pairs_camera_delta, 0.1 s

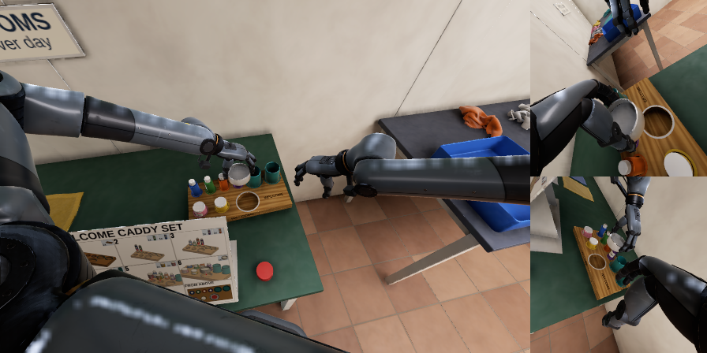R 142 32 633, 0 61 79, -80 -47 36, 73, tips 17 2 124, 28 91 125, 6 92 125, -13 40 66. L -91 -16 736, -1 62 79, -94 27 -22, 73, tips 17 1 125, 27 -90 125, 6 -89 125, -13 -42 57. Base. Head 16 52. Camera 735, 0 -62 -79

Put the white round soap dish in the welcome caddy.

R: position x=+0 y=+0 z=+0 grip=+1 thumb thumb_x=+0 thumb_y=+1 thumb_z=+0 index index_x=+0 index_y=+0 index_z=+0 middle middle_x=+0 middle_y=+0 middle_z=+0 ring ring_x=+0 ring_y=+0 ring_z=+0 | L: position x=+16 y=+20 z=-15 rotation rx=+0.0 ry=+4.0 rz=+5.1 grip=-15 thumb thumb_x=+0 thumb_y=-11 thumb_z=+1 index index_x=+0 index_y=+6 index_z=+1 middle middle_x=+0 middle_y=+6 middle_z=+0 ring ring_x=+0 ring_y=+1 ring_z=+1 | base forward=+0 left=+0 turn_left=+0.0
